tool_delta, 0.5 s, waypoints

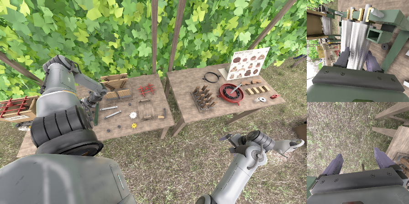R 465 681 75, 0 100 0, -54 0 84, 94. L -592 778 384, -77 62 -15, 60 79 13, 49. Base. Head 57 60. Camera 905, 0 87 50, 100 0 0

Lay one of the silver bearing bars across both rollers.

R500501500 L500500500500500500515 B500500500 E500500
